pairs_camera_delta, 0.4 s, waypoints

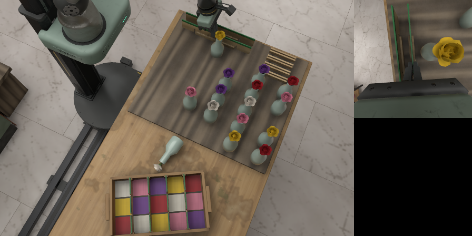R 139 -316 1206, 25 43 86, -43 85 -30, 2. Base. Camera 1946, 0 -33 -94

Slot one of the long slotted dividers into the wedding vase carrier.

position x=+0 y=-2 z=-6 grip=-2 | base forward=+0 left=+0 turn_left=+0.0
